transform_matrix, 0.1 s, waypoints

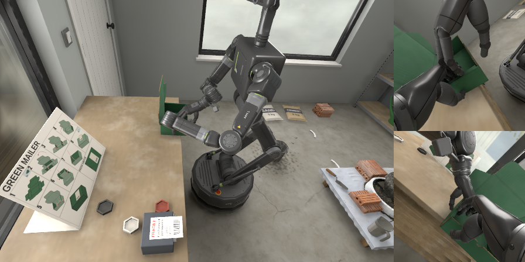R 350 121 878, 26 7 -96, 95 18 26, 53, tips 15 13 124, 21 82 126, 5 81 125, -12 81 121, -27 84 110. L 422 135 832, -1 -12 -99, 5 99 -12, 11, tips 15 -35 123, 21 -61 126, 4 -62 126, -13 -62 121, -28 -65 109. Base. Camera 448 1030 1624, -13 -74 -66, -99 10 9
right matrix: -0.195 0.947 0.256 0.350 0.981 0.184 0.068 0.121 0.017 0.264 -0.964 0.878; gripper: 0.053; thumb: 0.015 0.013 0.124; index: 0.021 0.082 0.126; middle: 0.005 0.081 0.125; ring: -0.012 0.081 0.121; little: -0.027 0.084 0.110
left matrix: -0.999 0.047 -0.011 0.422 0.048 0.992 -0.119 0.135 0.006 -0.120 -0.993 0.832; gripper: 0.011; thumb: 0.015 -0.035 0.123; index: 0.021 -0.061 0.126; middle: 0.004 -0.062 0.126; ring: -0.013 -0.062 0.121; little: -0.028 -0.065 0.109
base: 0.000 0.000 0.000

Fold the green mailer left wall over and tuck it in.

right matrix: -0.188 0.960 0.209 0.352 0.982 0.183 0.042 0.119 0.003 0.213 -0.977 0.885; gripper: 0.075; thumb: 0.015 0.000 0.124; index: 0.020 0.088 0.127; middle: 0.003 0.101 0.125; ring: -0.012 0.094 0.121; little: -0.027 0.092 0.108
left matrix: -0.999 0.054 0.000 0.423 0.054 0.990 -0.128 0.135 -0.007 -0.127 -0.992 0.831; thumb: 0.015 -0.031 0.124; index: 0.021 -0.055 0.126; middle: 0.004 -0.057 0.126; ring: -0.013 -0.058 0.121; little: -0.027 -0.061 0.109
base: 0.000 -0.001 0.000
